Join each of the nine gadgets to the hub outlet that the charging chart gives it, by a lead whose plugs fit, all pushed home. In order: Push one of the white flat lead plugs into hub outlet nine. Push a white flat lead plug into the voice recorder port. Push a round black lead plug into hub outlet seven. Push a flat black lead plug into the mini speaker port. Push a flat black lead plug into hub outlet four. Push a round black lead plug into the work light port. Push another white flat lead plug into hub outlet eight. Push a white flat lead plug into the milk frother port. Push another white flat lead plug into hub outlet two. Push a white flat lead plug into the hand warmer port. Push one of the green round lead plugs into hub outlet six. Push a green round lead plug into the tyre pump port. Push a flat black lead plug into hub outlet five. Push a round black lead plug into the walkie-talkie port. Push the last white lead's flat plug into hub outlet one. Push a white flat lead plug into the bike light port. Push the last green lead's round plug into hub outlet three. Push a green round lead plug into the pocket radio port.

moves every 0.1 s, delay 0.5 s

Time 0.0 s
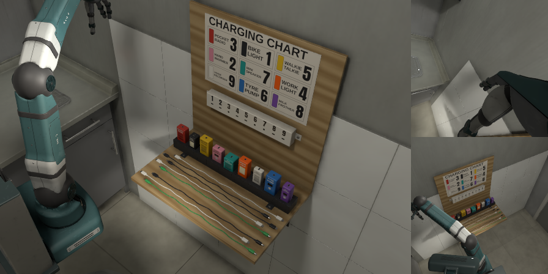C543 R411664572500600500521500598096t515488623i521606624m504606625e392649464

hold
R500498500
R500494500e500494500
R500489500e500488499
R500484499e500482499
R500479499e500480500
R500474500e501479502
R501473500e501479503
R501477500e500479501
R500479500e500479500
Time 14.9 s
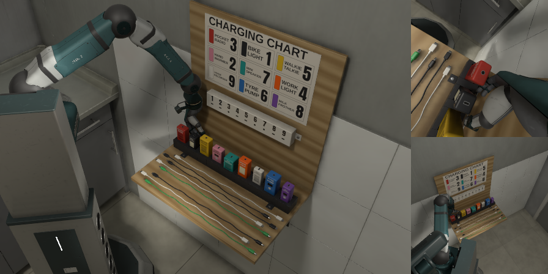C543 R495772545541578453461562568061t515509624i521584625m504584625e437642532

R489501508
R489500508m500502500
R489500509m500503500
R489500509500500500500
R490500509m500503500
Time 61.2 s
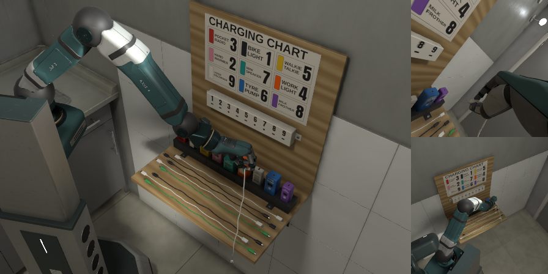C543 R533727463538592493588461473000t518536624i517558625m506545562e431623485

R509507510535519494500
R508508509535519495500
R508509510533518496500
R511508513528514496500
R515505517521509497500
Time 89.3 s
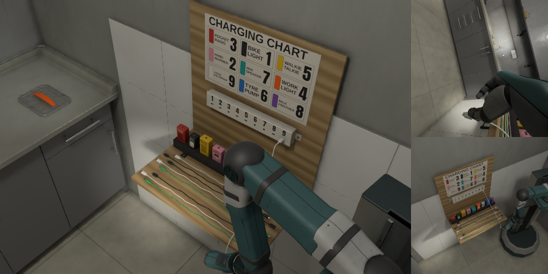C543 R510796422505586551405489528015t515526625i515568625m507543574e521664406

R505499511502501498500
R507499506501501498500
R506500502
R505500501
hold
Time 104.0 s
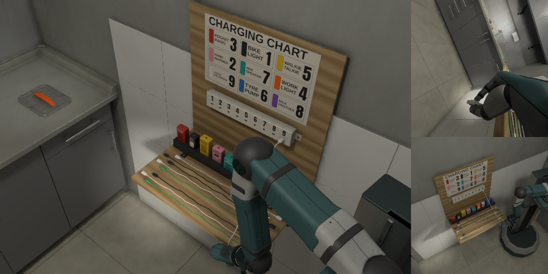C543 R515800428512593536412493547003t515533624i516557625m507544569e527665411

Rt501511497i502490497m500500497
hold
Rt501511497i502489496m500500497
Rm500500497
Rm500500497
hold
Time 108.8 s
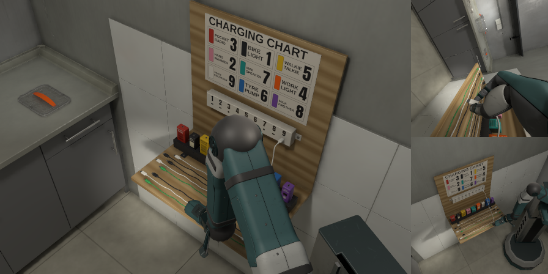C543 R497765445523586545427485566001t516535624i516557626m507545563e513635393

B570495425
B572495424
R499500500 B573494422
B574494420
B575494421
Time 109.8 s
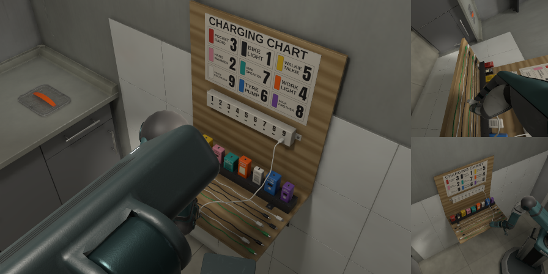C543 R492765450543586526472485595001t516535624i516557626m507545563e480635396

B576494419
B576494421
B576494420
Rt501518493i504481492 B574494420
B573494422
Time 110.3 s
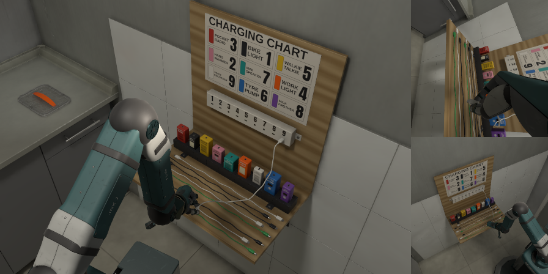C543 R492765454549586511503485599001t516535624i516557626m507545563e463635406

B571494424
B570494426
Rt508516494i495482491 B568494429
B566495432
Rt512516495 B563495436
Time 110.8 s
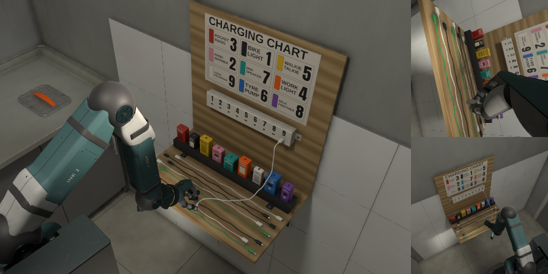C543 R492765458550586496532485594000t515536624i522556626m507545563e450635421

Ri503483493 B560496438
B557496442
Rt502520493 B555496445
B552497449
B549497453
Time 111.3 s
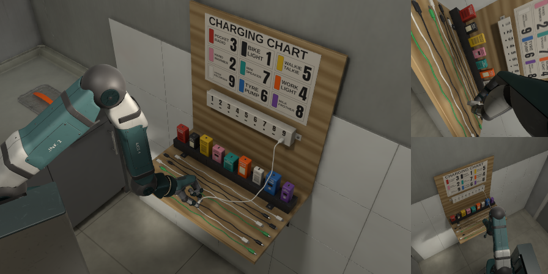C543 R493765461547586482557485581001t513534624i516555625m507545563e443635437

R500500500t499519493 B545498456
B542498460
B538499464
B535499467
R500500500 B531499471
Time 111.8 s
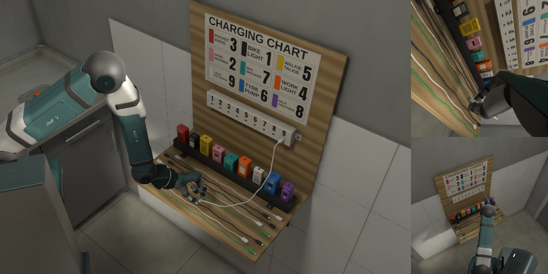C543 R495765463542586472574485566001t520534625i516556625m507545563e441635452

Rt498519493i503482493 B527499475
B522500481
B518500484
R500500500 B515500486
B511500489
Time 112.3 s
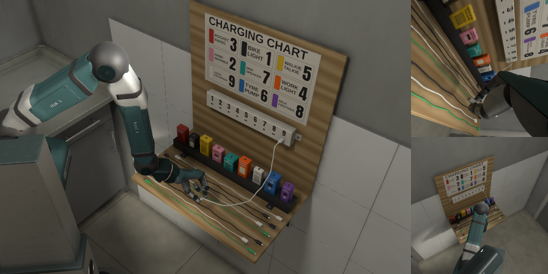C543 R496765464537586466583485553001t519535624i516556625m507545563e441635462

B506500494
hold
hold
hold
hold
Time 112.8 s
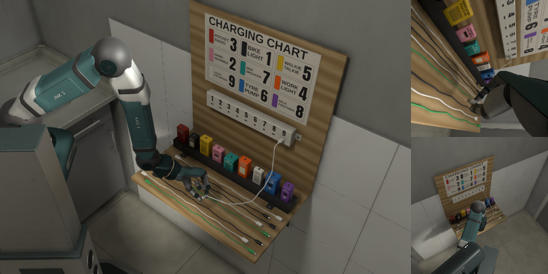C543 R497765466535586463587485547001t515535624i516557626m507545563e442635468

hold
hold
hold
Rt503518494i504480492
hold
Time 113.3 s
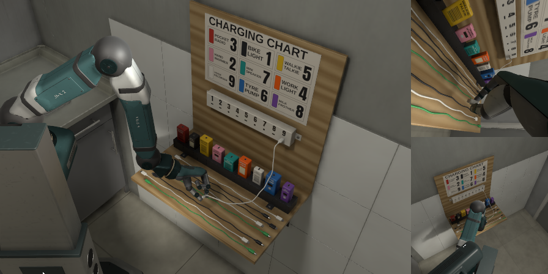C543 R497765467534586463587485547001t515535624i516557626m507545563e442635469

hold
hold
R507497505499498499500t508517494i494482491
R516493510498496498500
R526488515496494496500t512516494i496481491
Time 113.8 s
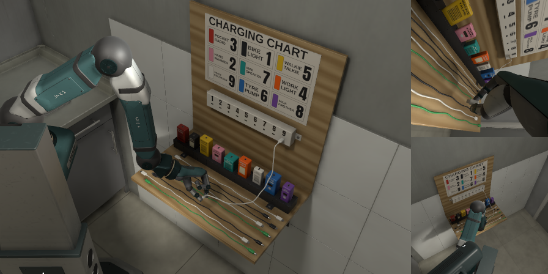C543 R497765466534586463587485547000t515535624i522556626m507545563e442635469

R533485520495492495500t512518493i501482492
R537483522494491494500
R537483523495492494500t502520493i503483493
R536484523495492494500
R536484523495492494500t497519494
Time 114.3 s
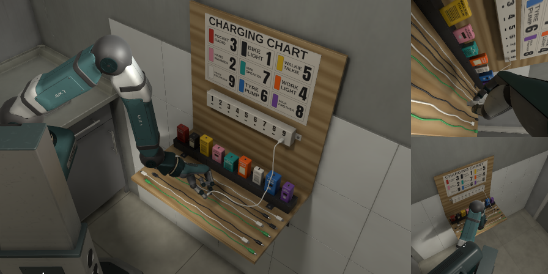C543 R502763469537585463585485550000t512535624i517556626m507545563e442634470

R536484522495493493500
R536484523495493493500
R537483523495493493500
R535486522495494494500
R526498516496496495500t498519493i503482492
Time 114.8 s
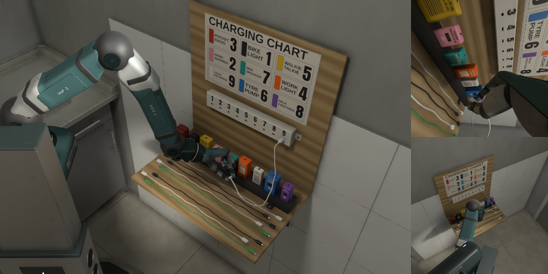C543 R522754480552576461575482564001t521535624i516556626m507545563e442635476

R516510510498497497500
R507515506
R501513503
R499508501
hold
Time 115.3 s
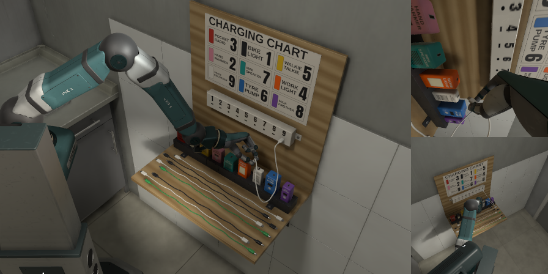C543 R542746491564566461565481574001t520535625i516556626m507545563e444639481

hold
hold
Rt499519493i504481492
hold
hold
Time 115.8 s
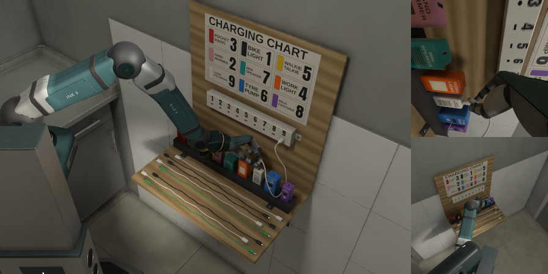C543 R544752493566564461563481575001t518535625i516556626m507545563e448646482

hold
Rt508516494i494483492
Rt511515495i494483492
Rt512515494i494482491
Rt514516494
Ri501483492
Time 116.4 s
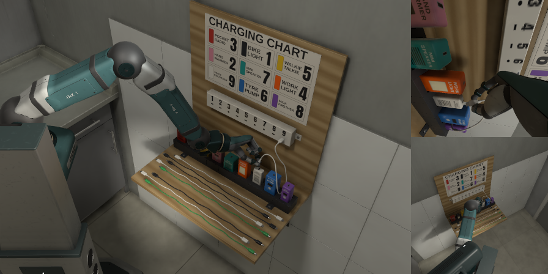C543 R544752493566564461563481575000t511537624i526554625m507545563e448646482

hold
Rt503520493i503484494
Rt499520493
hold
Rt497518494i502480492
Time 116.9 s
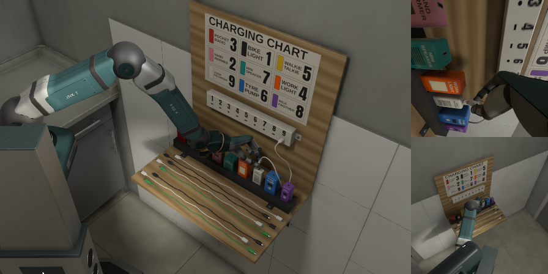C543 R544752493566564461563481575002t515534624i518555625m507545563e448646482

hold
hold
hold
Rt504519493i499480491
hold
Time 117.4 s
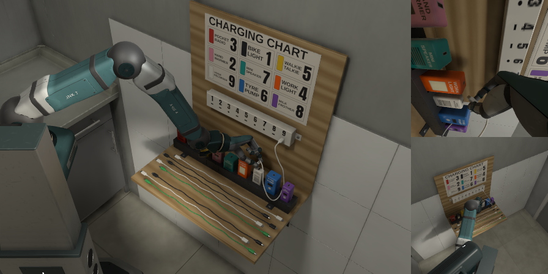C543 R544752493566564461563481575001t521536624i518557626m507545563e448646482

hold
Rt504519493i503482492
hold
hold
hold
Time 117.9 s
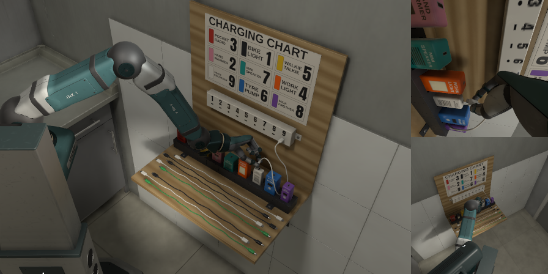C543 R544752493566564461563481575001t515535624i519556626m507545563e448646482

R499498498t500519493
R498495497500500500500
R497492495500501500500
R497490492
R496490490500501500500
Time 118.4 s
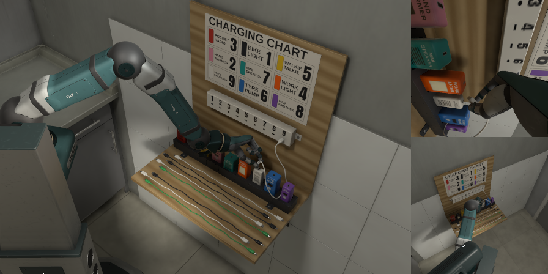C543 R544752493566564461563481575001t519535625i516556625m507545563e448646482

R496488488500502500500t499519493
R495489484500503501500
R495488481499503502500
R495489479499503503500
R495489477500504503500
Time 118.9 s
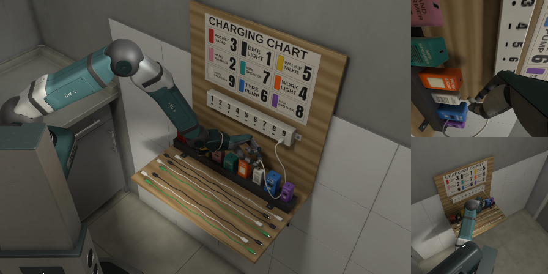C543 R543749491565564460564481574001t519535625i516556626m507545563e446643481

R494490475500504503500
R494489475500504503500
R494489475500504503500t499518493i504481492
R493490475500504503500
R493489475500504503500
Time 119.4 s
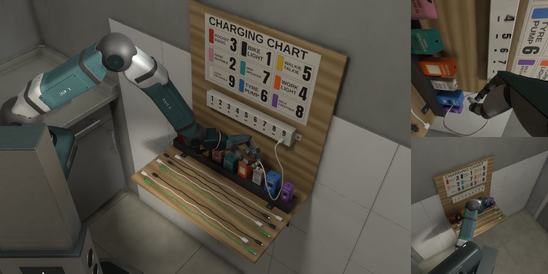C543 R541743482562566457568483572001t518535625i516556626m507545563e443636477

R491489476500504503500t505517494i495481491
R489489477500504504500
R489488478500504504500t511515495
R488489478500504504500t513518494i500482492
R488489478500504503500i502483493
